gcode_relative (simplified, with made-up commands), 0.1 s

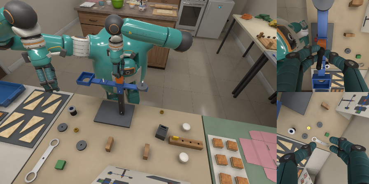R 335 -351 429, 21 0 -98, 98 0 21, 30, tips 0 -24 145, 12 23 146, -12 23 147. L 272 -87 365, 0 0 -100, 84 -54 0, 5, tips 0 10 145, 12 -14 147, -12 -9 146. Base. Camera 796 -199 805, -63 27 -73, 35 93 4

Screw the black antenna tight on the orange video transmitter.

T1 G91 G1 X0.0 Y0.0 Z0.0 A0.0 B0.0 C0.0 S30.1
T2 G91 G1 X-0.8 Y-0.3 Z0.4 A0.0 B-0.1 C-12.5 S0.0
T2 M100 (thumb) 0.0 6.0 2.0
T2 M100 (index) 0.0 -7.0 2.0
T2 M100 (middle) 0.0 -3.0 1.0
